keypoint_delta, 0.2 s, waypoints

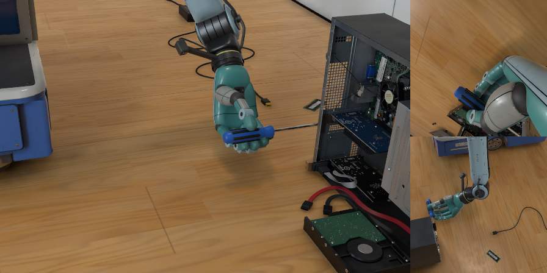R 91 483 915, 36 2 -93, -9 100 -2, 19, tips 18 38 148, 25 75 149, 5 74 150, -15 72 145, -33 70 130. Camera 573, 1 47 88, 100 -3 0

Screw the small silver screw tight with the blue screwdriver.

R503499501499516499501486500t500513496i500492498m500496498r500498499l500500500
